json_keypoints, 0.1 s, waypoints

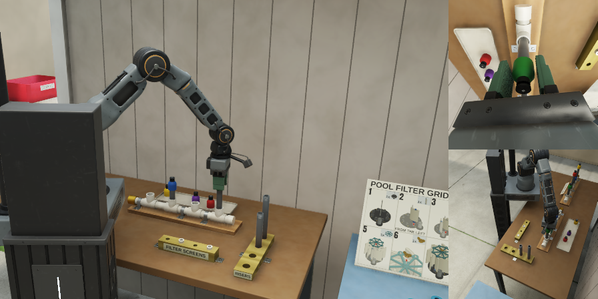R 232 -431 168, 0 0 -100, -97 24 0, 38. Base. Camera -1204 -368 774, 95 -5 -31, -4 -100 3
{"arm": {"points": [232.0, -431.0, 288.0, 260.4, -438.2, 168.1, 204.4, -424.2, 167.9]}, "base": [0.0, 0.0, 0.000]}

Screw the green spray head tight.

{"arm": {"points": [232.4, -431.2, 287.6, 255.5, -437.1, 167.6, 210.1, -425.6, 167.5]}}
